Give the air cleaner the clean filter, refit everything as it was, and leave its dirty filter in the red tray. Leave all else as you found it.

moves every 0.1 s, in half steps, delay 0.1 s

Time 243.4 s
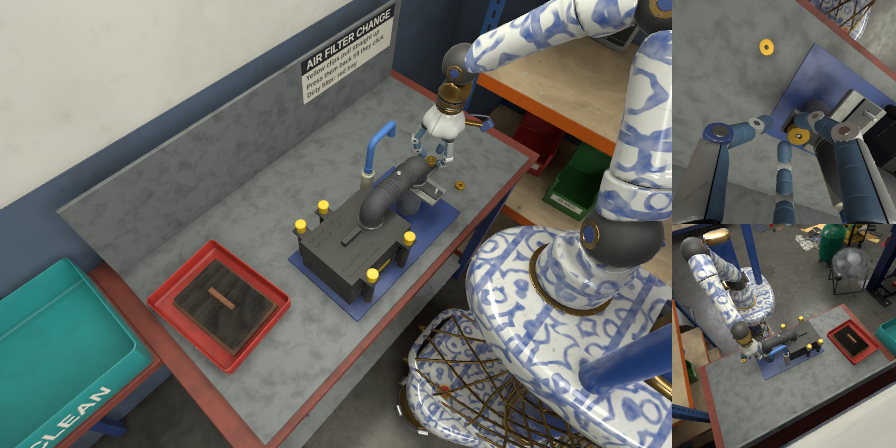C558 R559688415499600500431499427032t500477646i527506647m480510647e610574380

R481500477i490505499m500502500
R513500468i491501498
R533498465i497501499
R538500467t500505499
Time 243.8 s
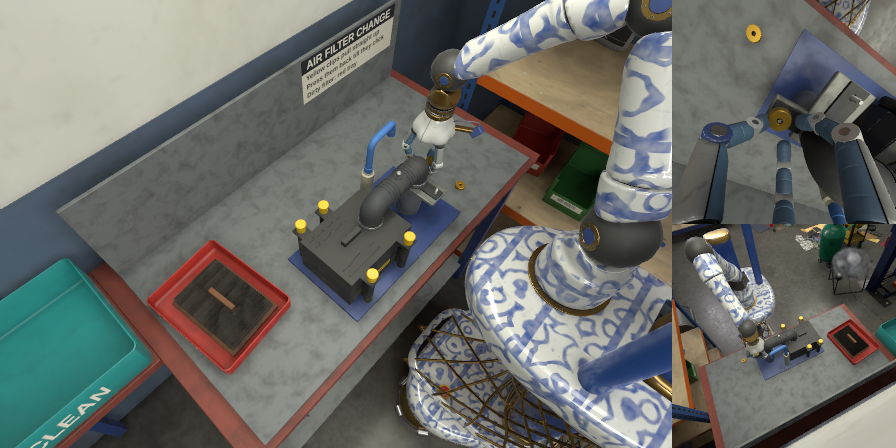C558 R558688410498600501431499427033t500471648i519512646m481512647e610571376

R528500496t500507498i501500500
R521500530t500504499
R514500546t500501500
R509502546t500499500
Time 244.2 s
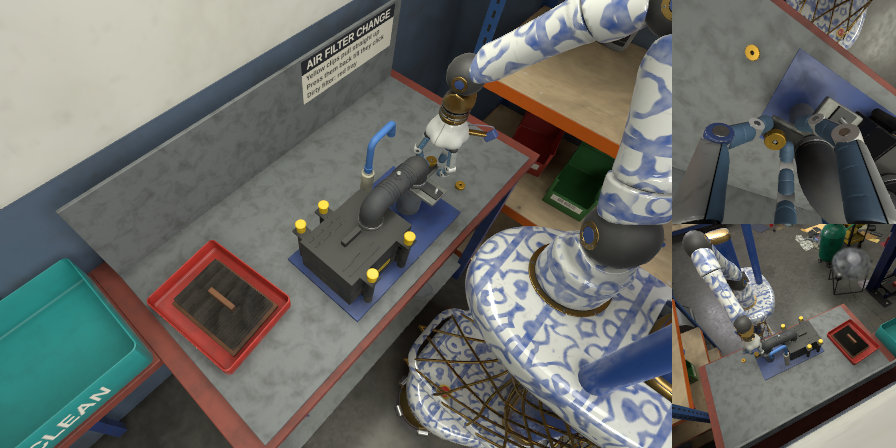C558 R563688411498600500432499427033t500478646i520512646m481521647e613571376

R490502529m500488498
R466500504t500499500m504491498
R453500489m501497499
R456500483i496502500m501500500
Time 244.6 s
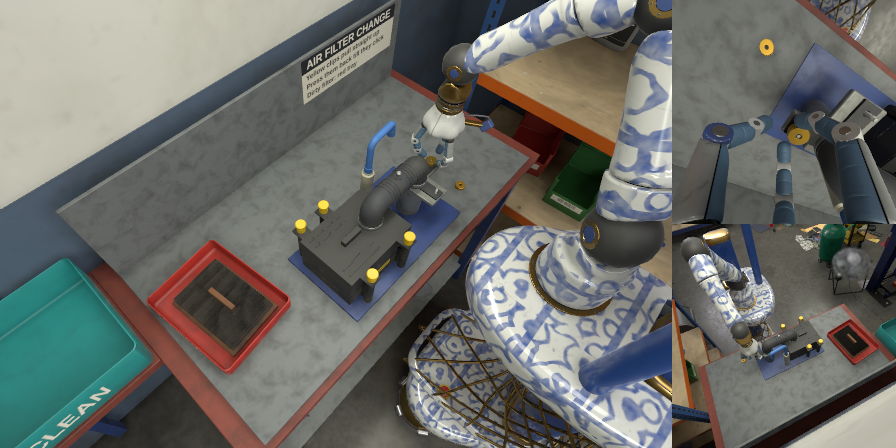C558 R559689415499600500431499427033t500477646i527507647m480511646e610574380

R481500477
R513500468i491501498
R533498465i497501499
R534500469t500505499i499501500
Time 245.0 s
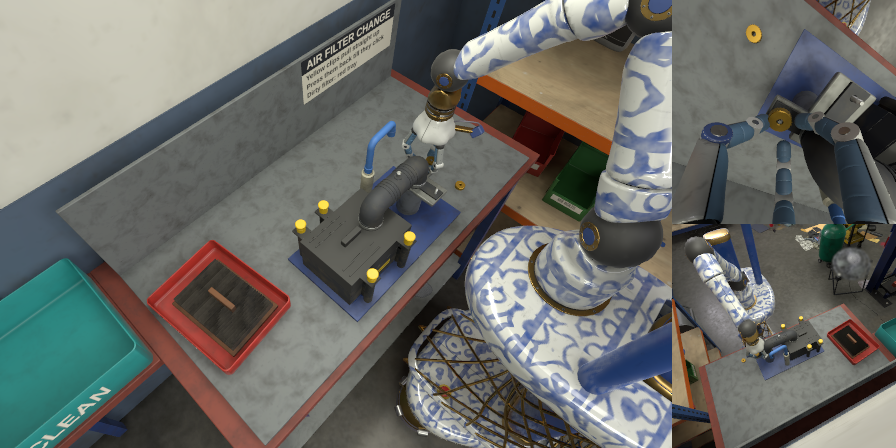C558 R558689410498600501431499427033t500471648i520511646m481511646e610571376

R514500499t500507498
R497500533t500504499
R494500530t500501500
R499500510m499500500
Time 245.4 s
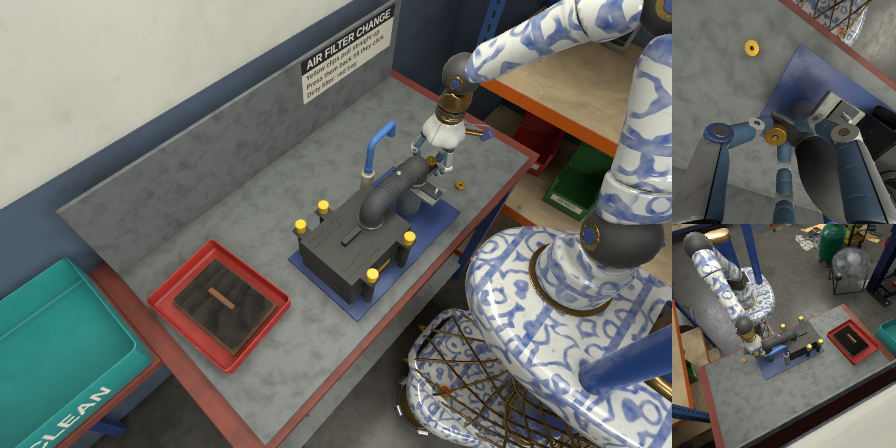C558 R560689412498600500431499427029t500478646i520512647m481511646e611572377

R500500500t500499500
hold
hold
hold
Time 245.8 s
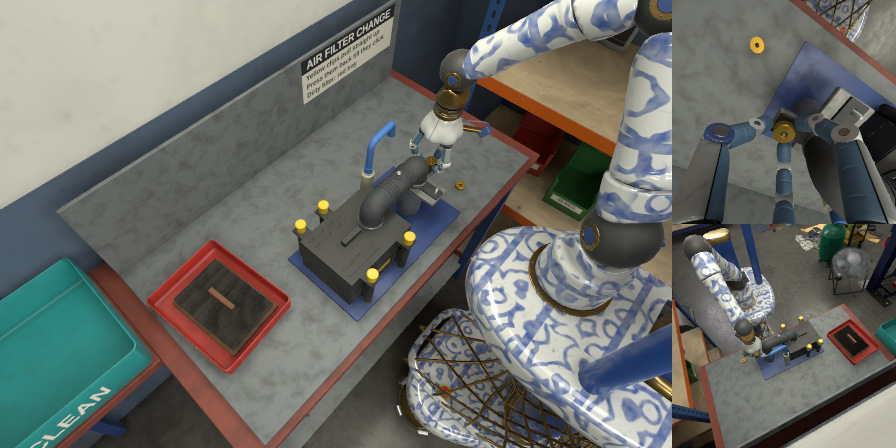C558 R560689412498600500431499427030t500477646i520512647m480512646e611572377

R478498506
R461498507
R481500491
R515500473
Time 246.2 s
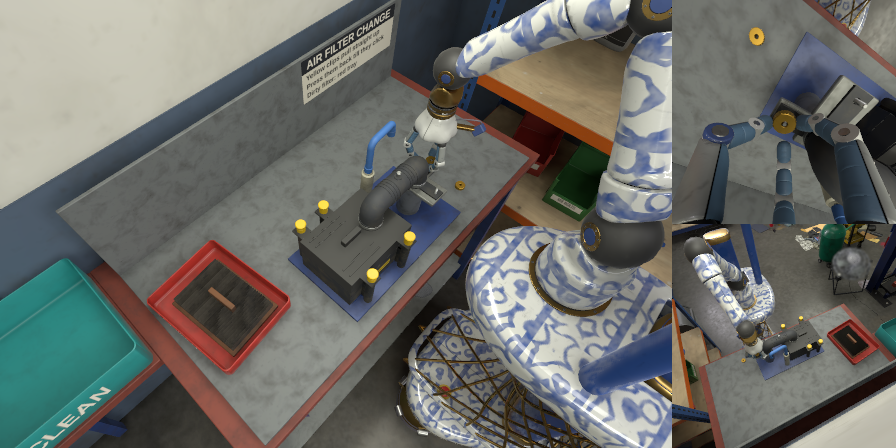C558 R555689413498600500431499427030t500477646i520512647m480512646e608573379

R533498465
R536500468t500505499
R530500498t500507498
R522500529
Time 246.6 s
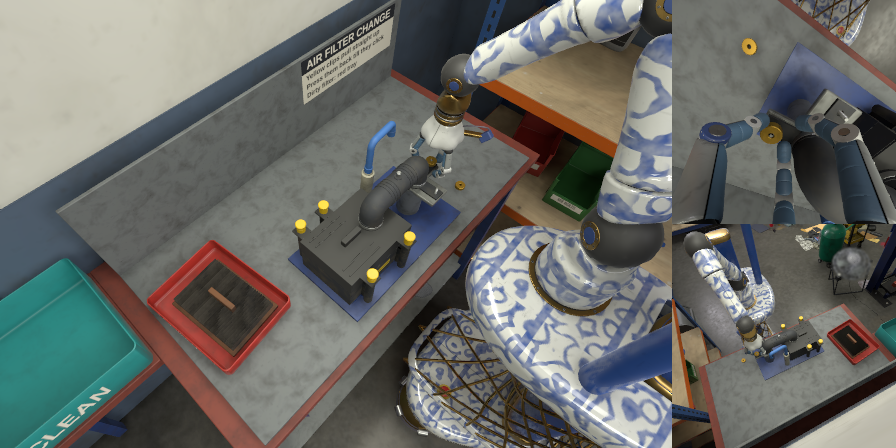C558 R561689407498600500431499427031t500476647i520512647m480512646e611570374

R514500546t500501500
R509500546m500495500
R490502529m502489499
R466502504t500499500m504491498
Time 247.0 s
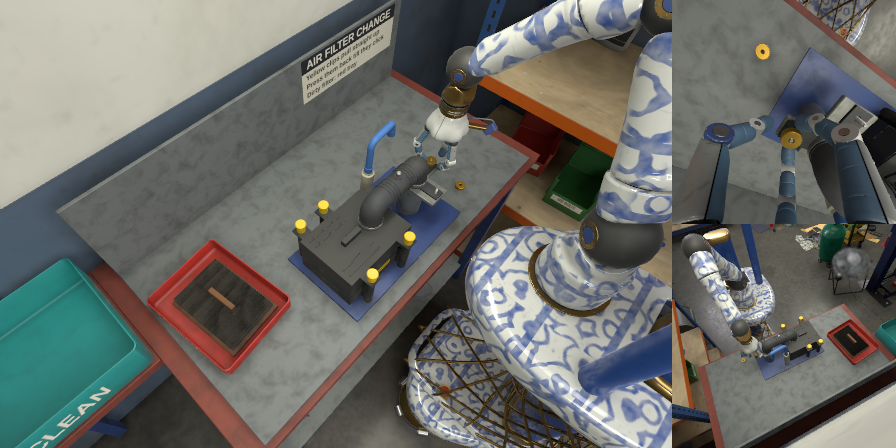C558 R563689416498600500431499427032t500478647i520512647m478515647e612573379

R453500489m501497500
R456500483i497502500m500501500
R481500477i490505498
R513500468i491501498m500501500
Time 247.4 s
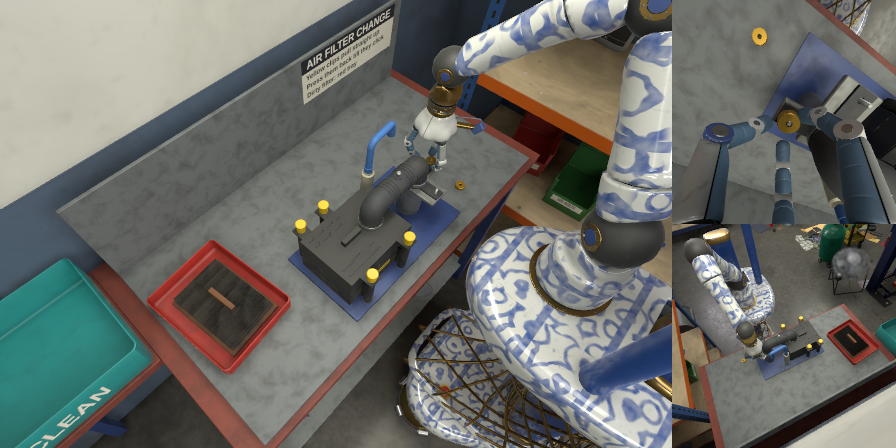C558 R555689413499600500431499427032t500477646i524511648m480511647e608573379

R533498465i497501499
R536500468t500505499
R528500496t500507498i501500500
R522500529t500504499
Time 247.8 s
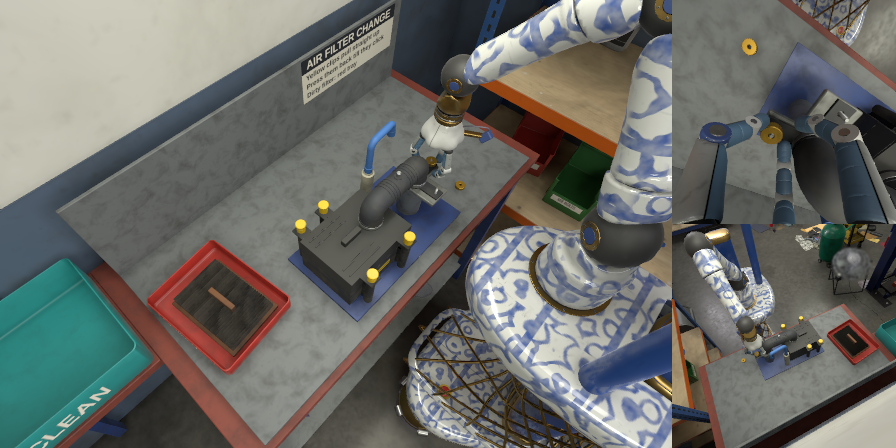C558 R561689407498600501431499427030t500476647i519512646m480511647e611570374

R514500546t500501500e514514526
R509500546t500499500m500495499
R490502529m502491498
R466502504t500499500m504491498
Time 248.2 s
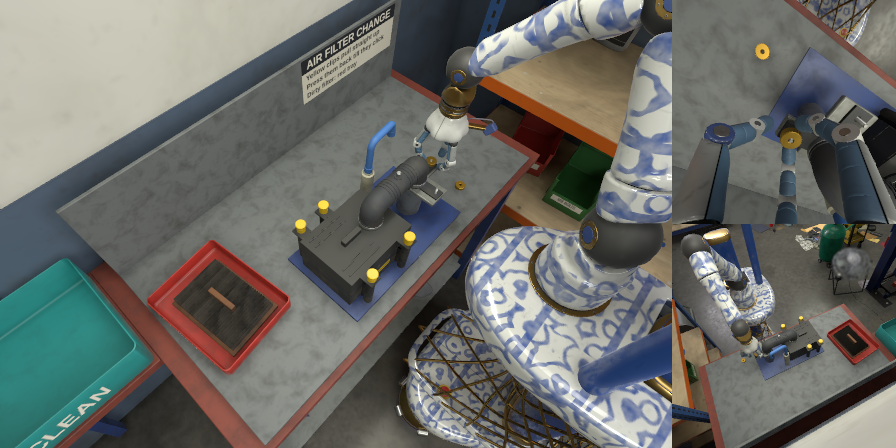C558 R563689416498600500431499427032t500478646i520512646m479515647e612573379

R453500489m500496500
R456500483i496502500m499499500
R481500477
R513500468i492501499m500501500
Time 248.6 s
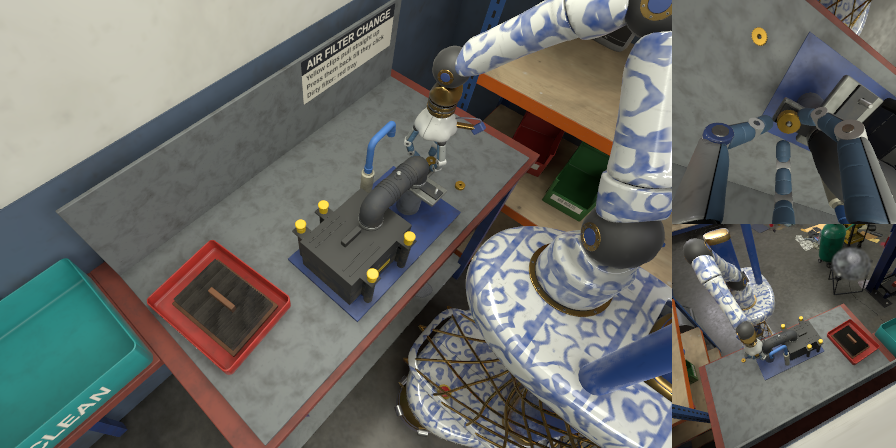C558 R555689413499600500431499427031t500477646i523511647m480511646e609573379

R533498465i497501499
R538500467t500505499i499501500
R528500496t500507498
R521500530
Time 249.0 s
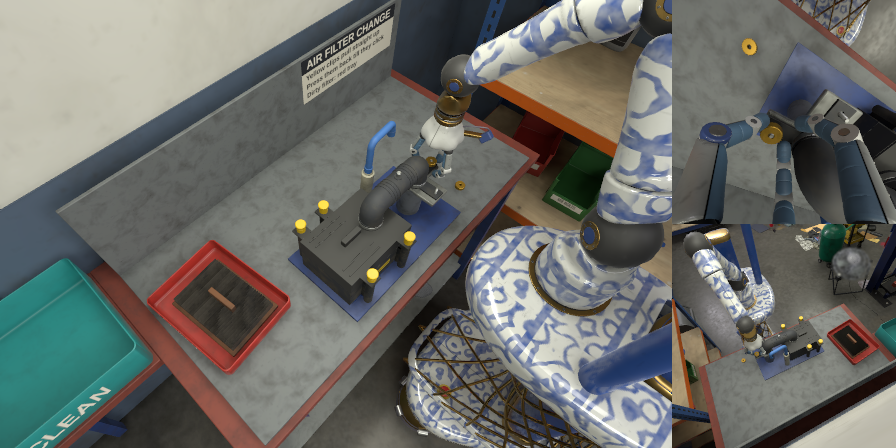C558 R561689407498600501431499427030t500476647i519512646m480511646e612570374

R514500546t500501500
R509500546t500499500m500496500
R490502529m502491499
R466500504t500499500m504491498
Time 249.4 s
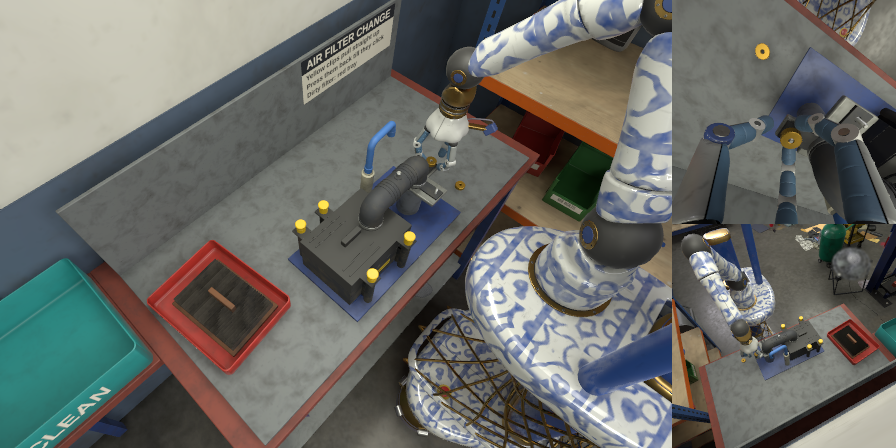C558 R563689416498600500431499427032t500477646i520512647m479516647e612573379

R453500489m500496499
R456500483i496502499m500499500
R481500477i490505498
R513500468i491501498
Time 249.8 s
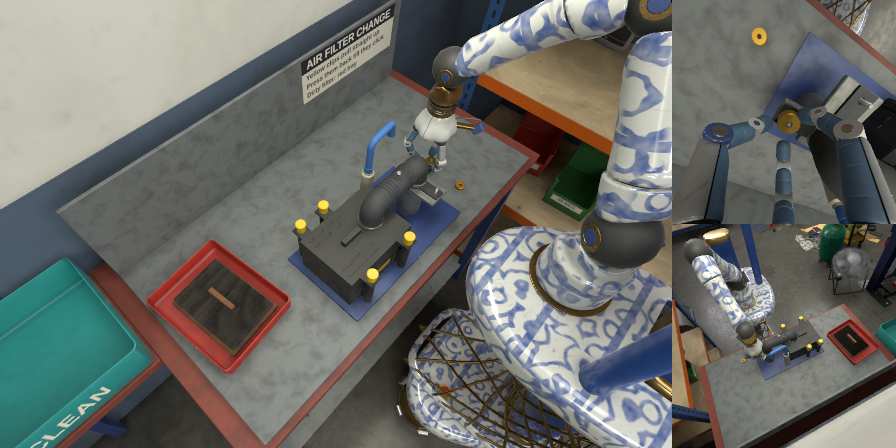C558 R555689413499600500431499427031t500477646i524511647m480511646e608573379

R533498465i497501500
R536500468t500505499i500500501
R528500496t500507498
R521500530t500504499
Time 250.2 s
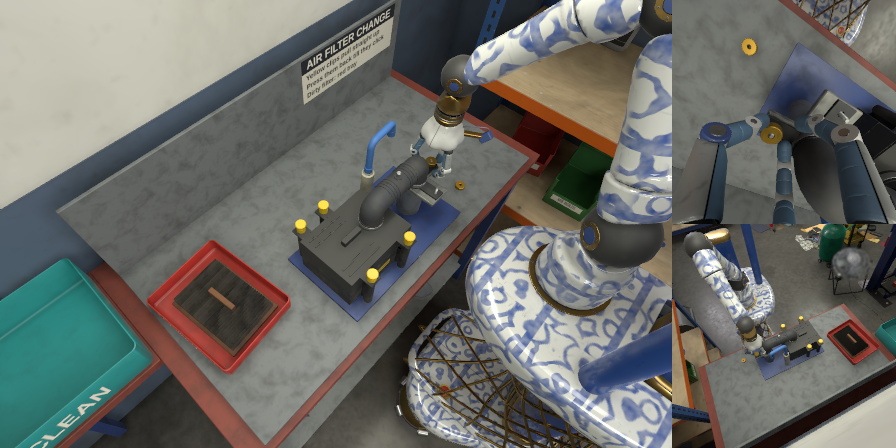C558 R561689407498600501431499427030t500476647i519512647m480512647e611570374

R514500546t500501500
R509502546t500499500m500496499
R490502529m502491498
R466500504t500499500m503491498
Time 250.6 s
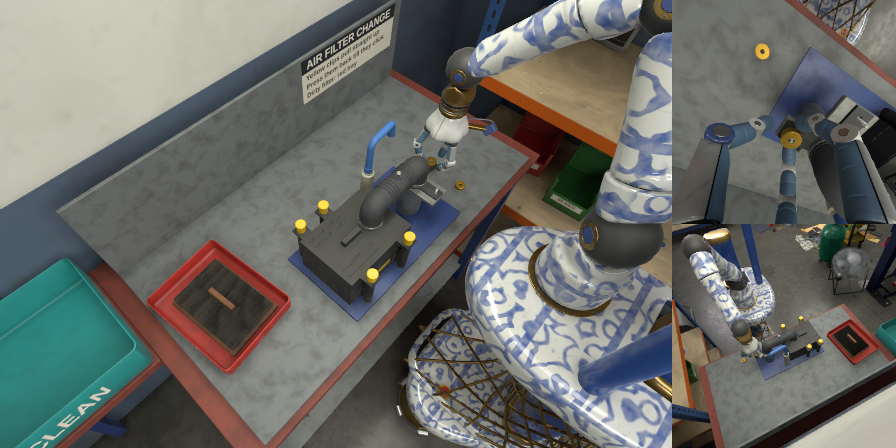C558 R563689416498600500431499427032t500477646i520512647m479516647e612573379

R454500488i500500499m500496499
R457500485i496502499m499498500
R490500488i492502498
R525500488i489500497m500501500
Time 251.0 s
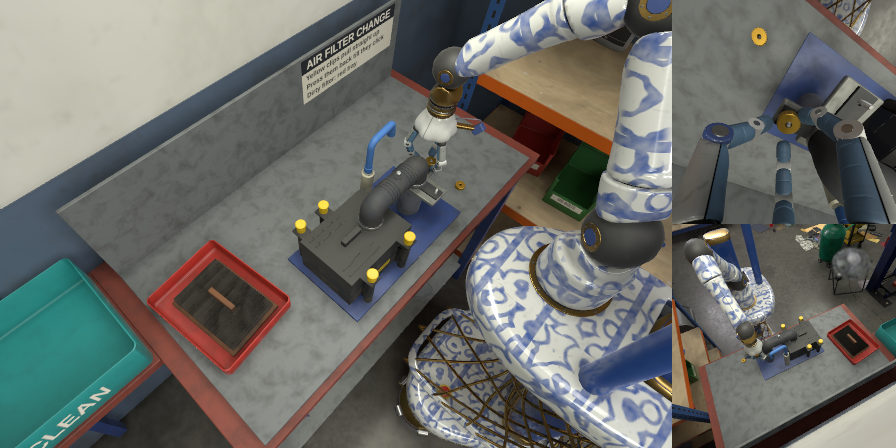C558 R556689413499600500431499427035t500477646i530509648m480511646e609574379

R527498492i488501497
R511498497i495502499
Ri500501501m500500501
hold
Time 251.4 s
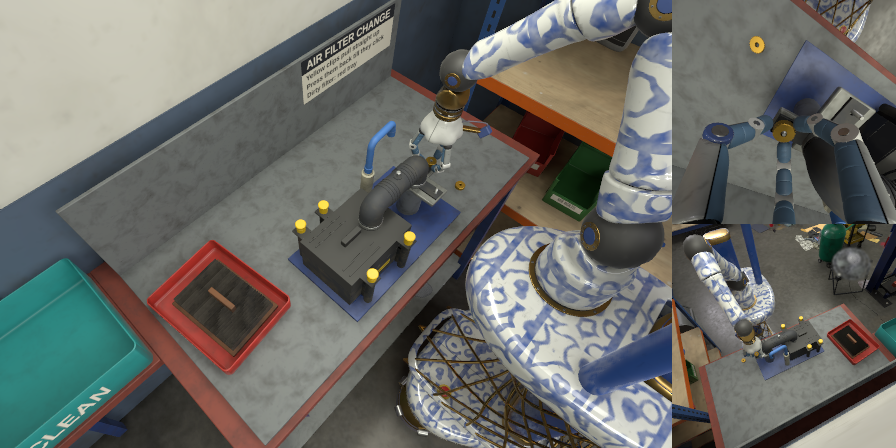C558 R560689412498600500431499427028t500477646i518511646m480511646e610572377

R500496500500502500500t500497501i505501501m497502501
R500480500500504500500t500497500
R501464501500506500500
R507462501500518500500i501501500
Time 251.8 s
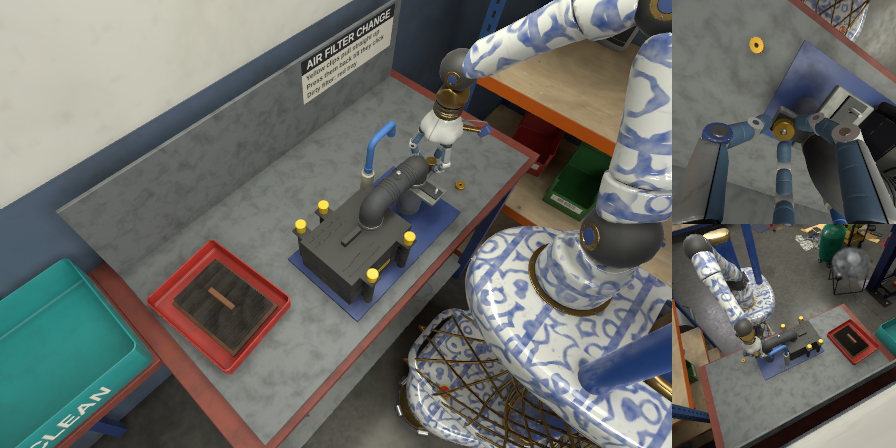C558 R560686412498600500430499429035t500475647i522512647m478513647e611571375

R511468502500530500500
R517482502500534500500
R523496505500534500500
R524508506499534499500
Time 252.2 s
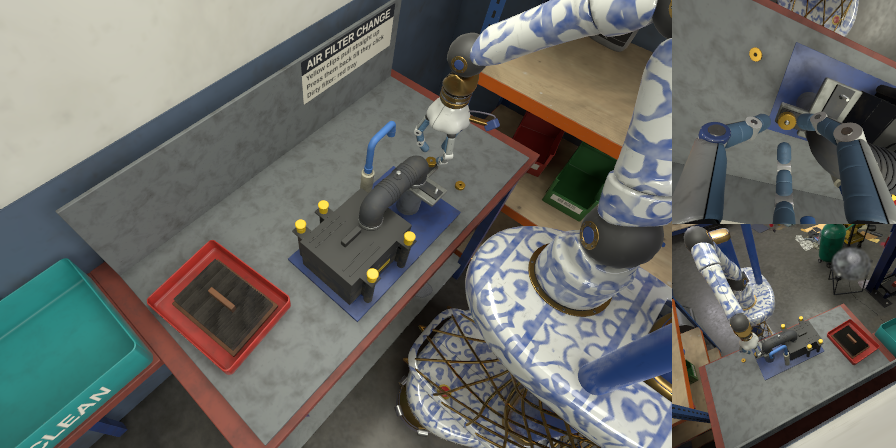C558 R563681413498600501416499446036t500474646i522513647m477513647e612568370

R524512506499534499500
R526518505500534500500
R528522505500534500500
R533528506500534500500
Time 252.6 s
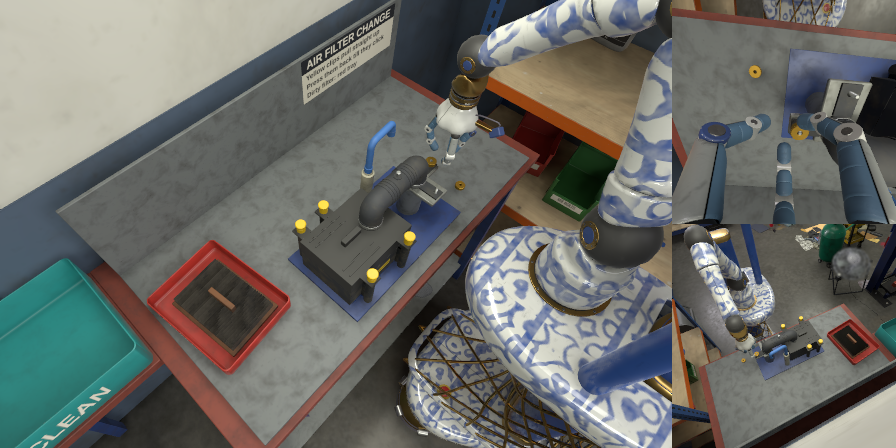C558 R568684414498600501405499470036t500474646i522513647m477513647e612568370

R534530507500534500500
R536532506500534500500
R534534507500536500500
R531536507499536499500e504510523
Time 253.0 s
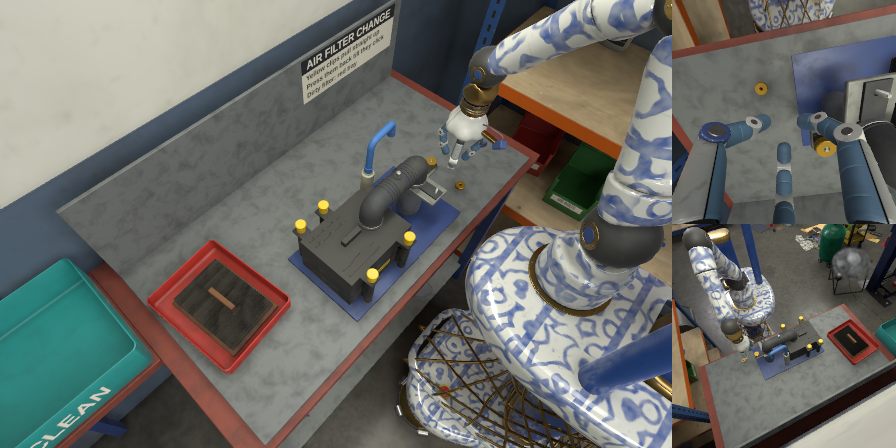C558 R576691416498600500400498496036t500474646i522513647m477513647e613570373

R527534506500536497500e502510521
R526534505501534499500
R523534505500532500500
R523542505500534500500
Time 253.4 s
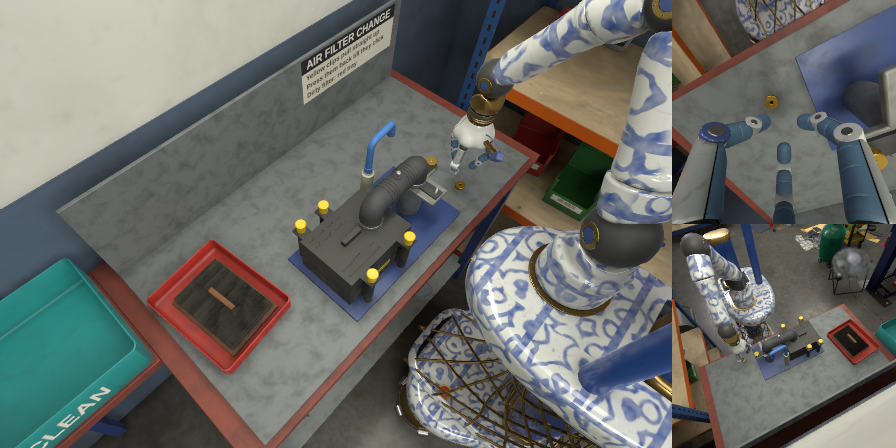C558 R582699417499600500403499523036t500474646i522513647m477513647e613572378

R523548505501532499500
R516546501501530499500
R507538501500526500500
R503522500500514500500
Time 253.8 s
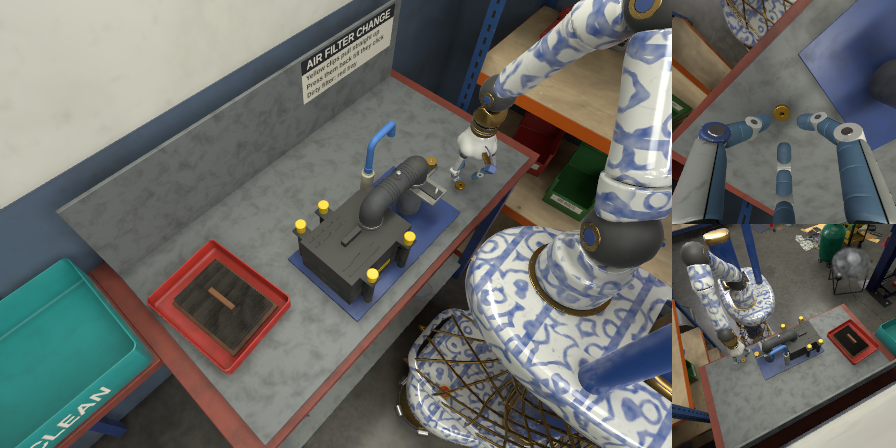C558 R586709418499600500411499545036t500474646i522513647m477513647e610577385

R501508501
R500500500
hold
hold
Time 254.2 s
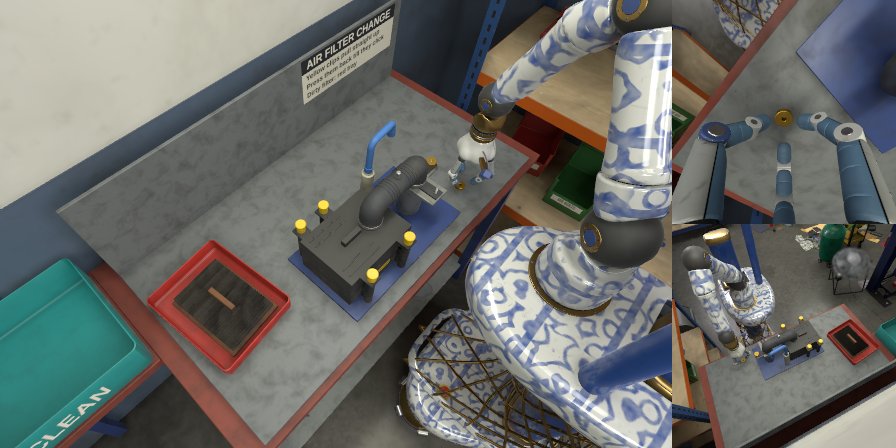C558 R586711418499600500413499549036t500474646i522513647m477513647e610577385

R500518500
R501538501
R500544503503500500500
R501538501
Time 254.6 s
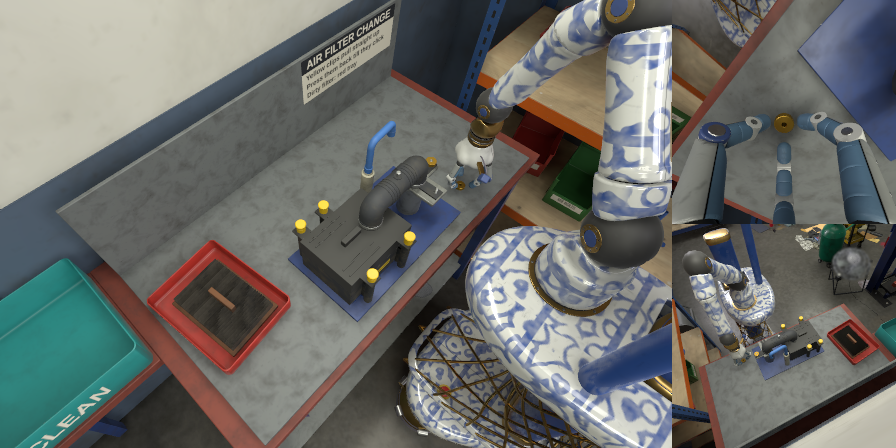C558 R586717418499600501413499549036t500474646i522513647m477513647e607581389

R501522499
hold
hold
Rt500502500i497499500m503498500
Rt500504500i496497500m505497500
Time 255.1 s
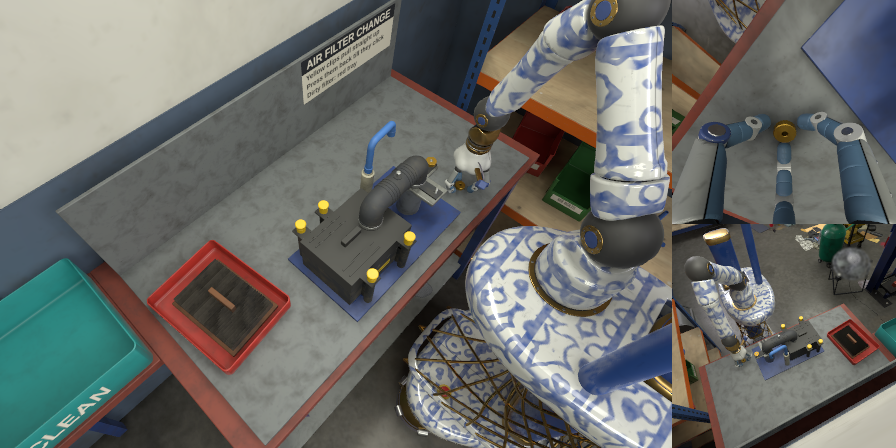C558 R586720418499600501413498549035t500474646i522513647m478513647e606583391

Rt500504500i496497500
Rt500504500i495497500m505497499
Rt500504500i495497500m505497499
Rt500504500i495498500m505497500
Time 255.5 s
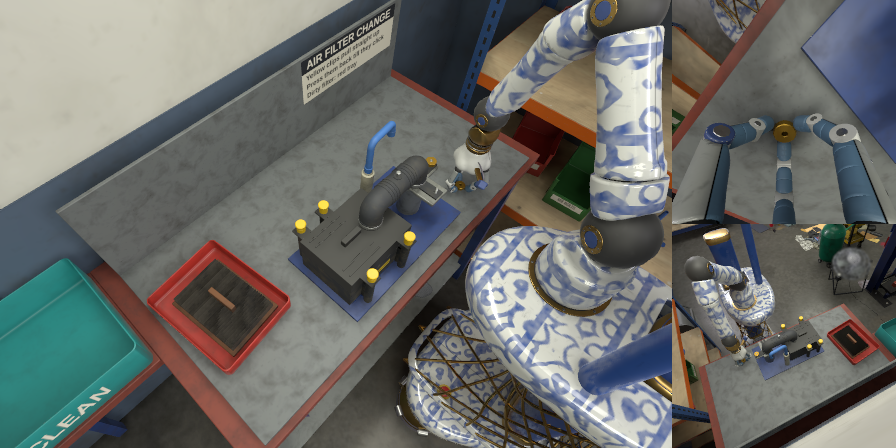C558 R586720418499600501413498549024t500479646i517510647m483510647e606583391

Rt500504500i498499500m500499500
Rt500502499i496498498m503498498
Rt500506497i490494495m510495495
Rt500511495i484491491m516491491
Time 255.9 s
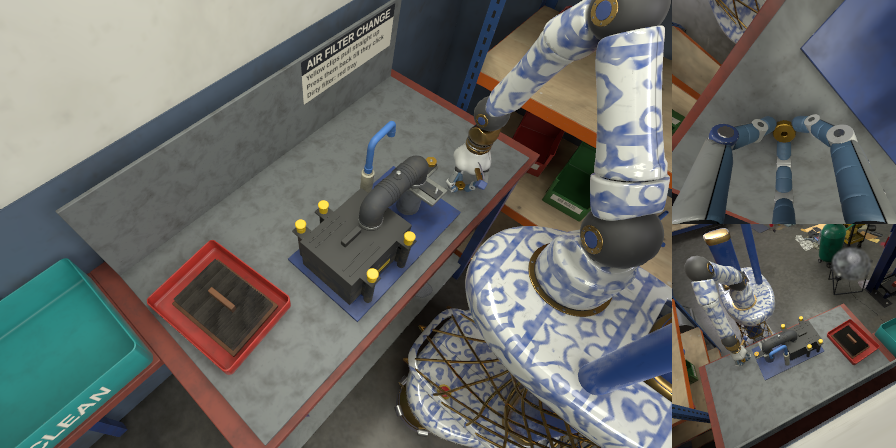C558 R586720418499600501413498549021t500481646i516509647m484509646e606583391

Rt500512494i483491490m517491490
Ri484492491m516491491
hold
hold
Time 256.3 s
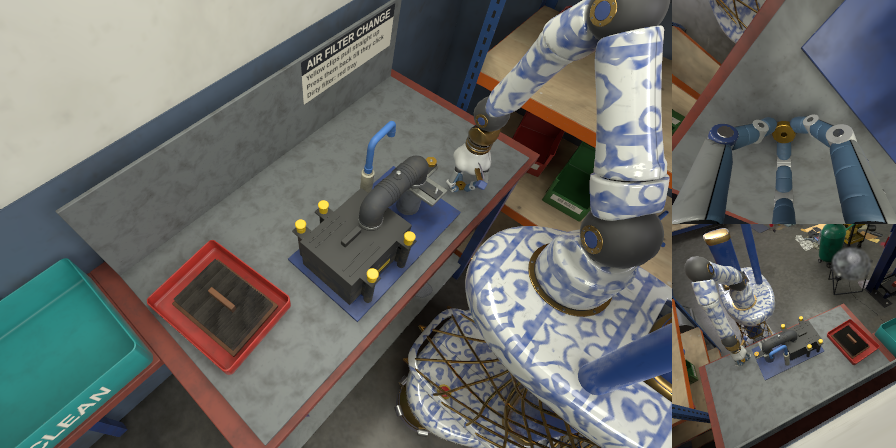C558 R586720418499600501413498549019t500482646i515508646m485509646e606583391

R499478499
R497454497
R490432490
R481420482
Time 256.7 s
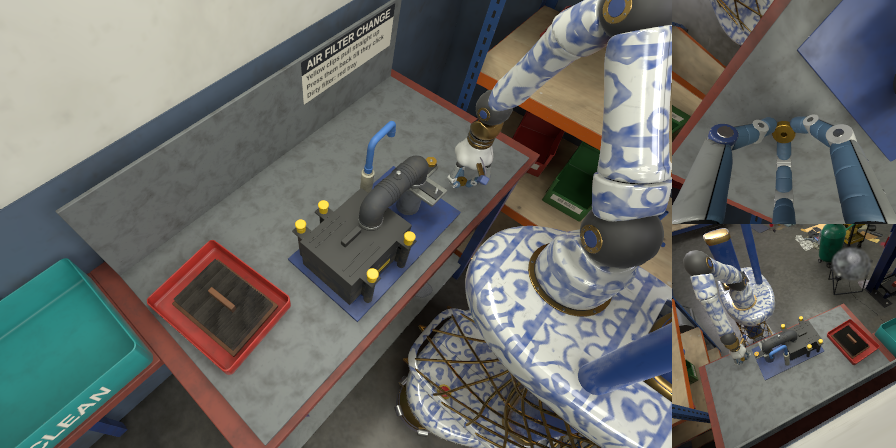C558 R585711417499600502413498549019t500482646i515508646m485509646e608577385

R471416470
R460418460
R453424454497500500500
R449432449
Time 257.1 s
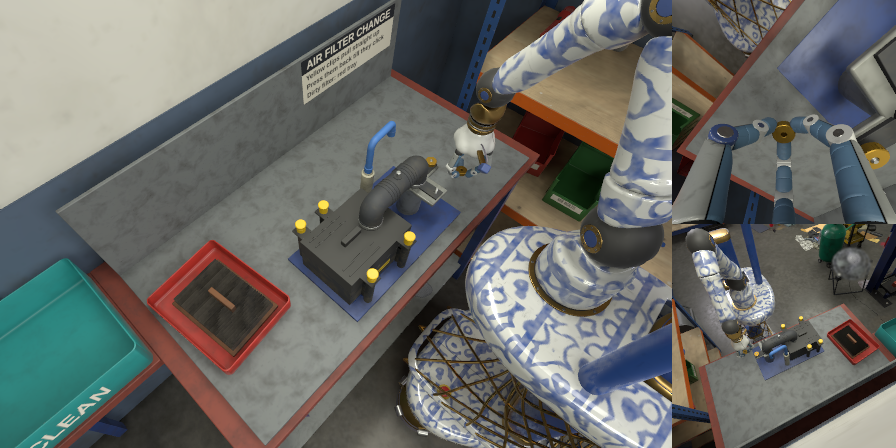C558 R577694409499600502413499549019t500482646i515508646m485509646e609568368

R447436445i484494492
R444442443499500501500
R441454440
R444470445
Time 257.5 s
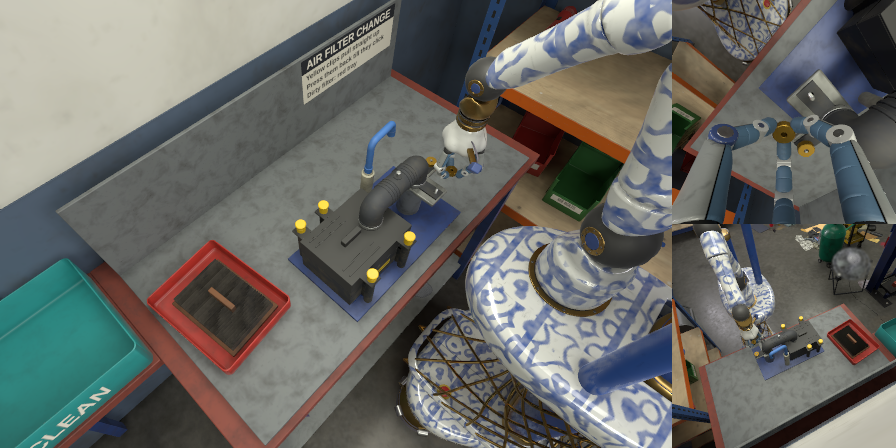C558 R566681396499600502413499548019t500482646i515508646m485509646e609563354

R462498465
R481522482
R494522495
R499508499499500501500
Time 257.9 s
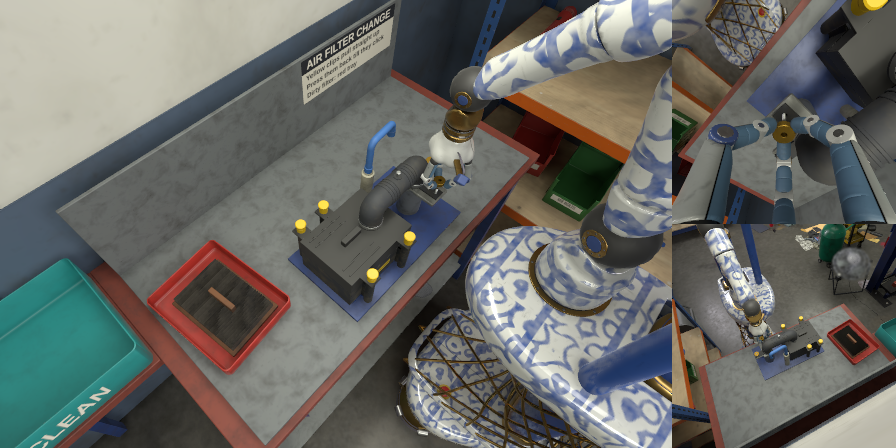C558 R560683391499600501413499549019t500482646i515508646m485509646e607564355

hold
R500500500
hold
hold
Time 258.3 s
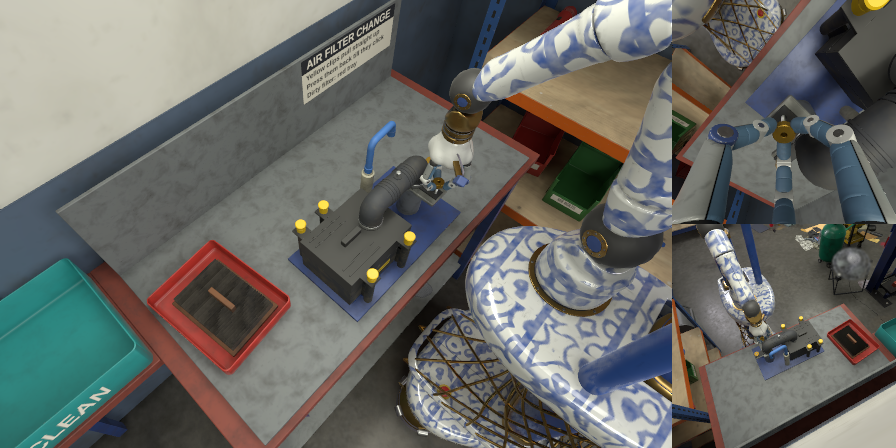C558 R560683391499600500413499548019t500482646i515508646m485509646e607564355

hold
R500508500
R500516500
R500518500501500499500
R500518500
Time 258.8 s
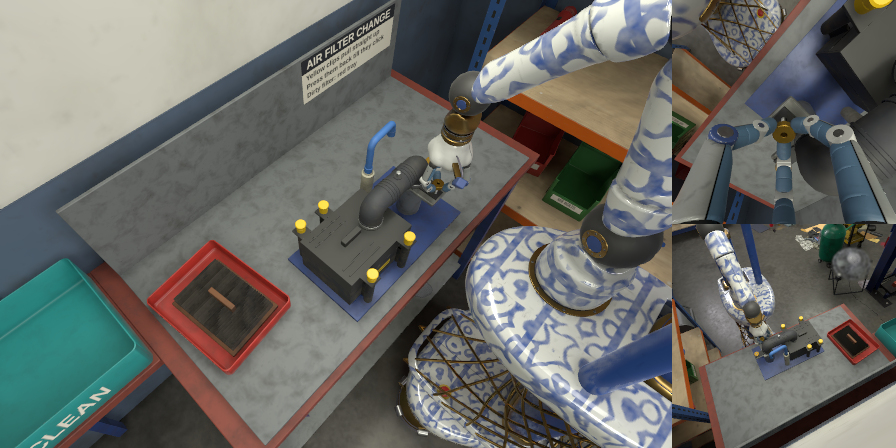C558 R560686391499600501413499549019t500482646i515508646m485509646e606564357

R500510500
hold
hold
R499506501t500519489i473488483m527485481
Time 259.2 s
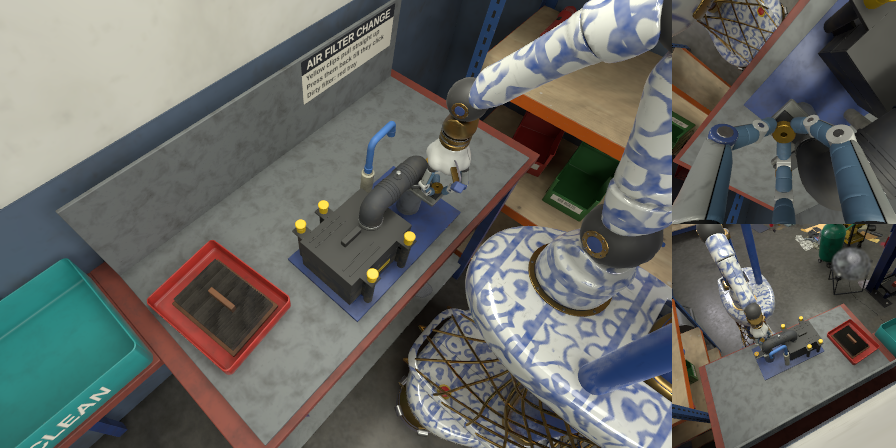C558 R560688391499600501413499549019t500482646i515508646m485509646e605565358

R500512503t500519490i474488484m526485482
Rt500507497i491496495m510495495
R499504501t500499500i501501500m499501500
Rt500498500i501501500m498501500
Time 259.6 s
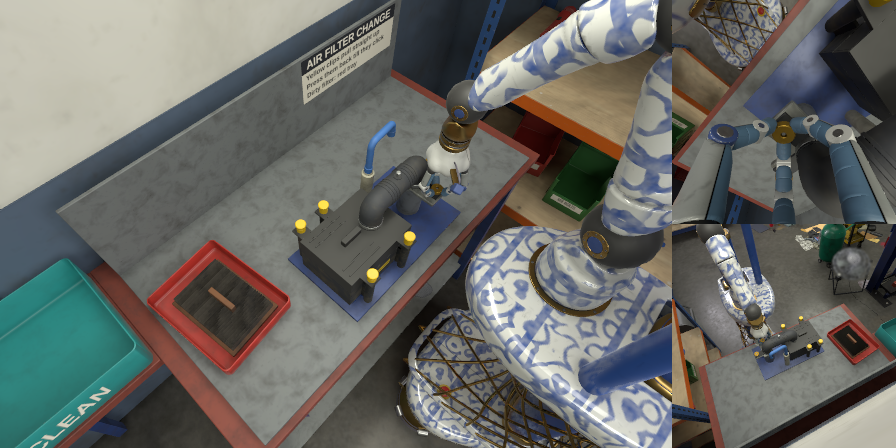C558 R561689391499600501413499549020t500481646i516508646m484509646e605565360

Rt500498500i502502500m498501500
Rt500498500i502502500m498501500
Rt500498500i502502500m498502500
Rt500498500m498501500
R502498504501502501500t500500499i500500501m499500500
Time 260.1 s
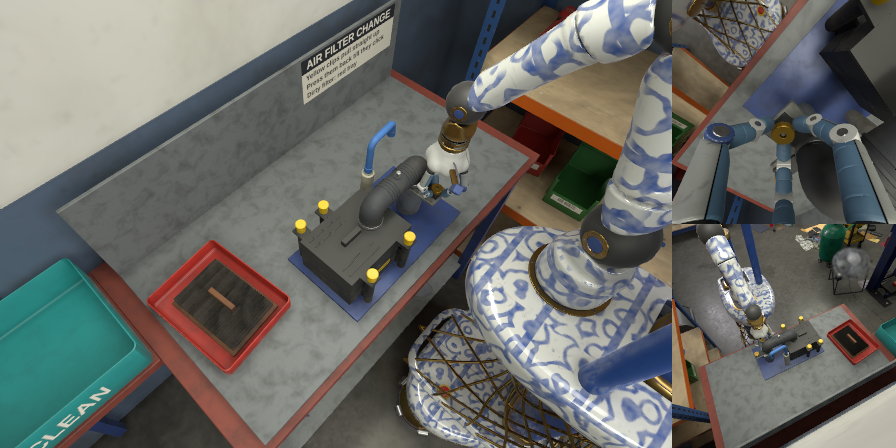C558 R560689391499600501413499549027t500478646i518510646m482511646e604565360

R506492520507508510500t500501500i501501500m499500500
R507486531513516521500t500500501
R496490510513516521500
R481498482509512514500m500501501
